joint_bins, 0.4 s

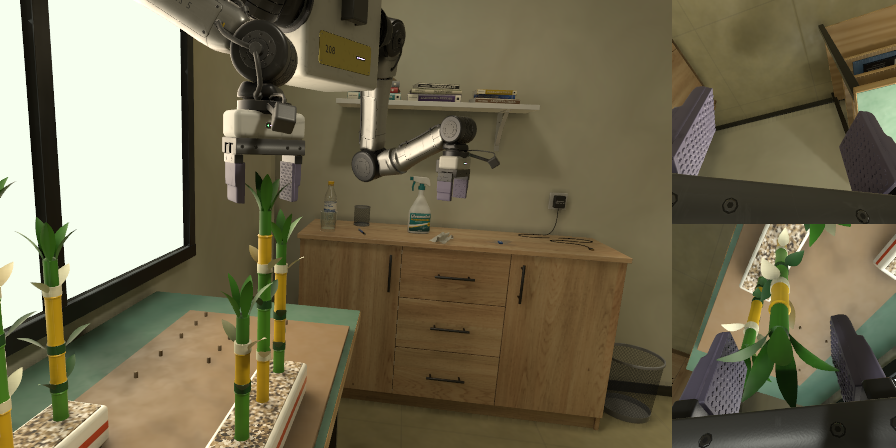R joints 52 90 -86 117 73 -60 53, 318 -491 369, 0 0 -100, -37 -93 0, 64. L joints -16 14 -3 133 14 -115 13, 273 264 309, 0 0 -100, 0 -100 0, 94. Torso joints 652. Base. Camera 758 -923 441, -58 79 -18, 80 60 4

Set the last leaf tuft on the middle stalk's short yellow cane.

128 128 128 128 128 128 128 208 128 128 128 128 128 128 128 255 128 128 128 128
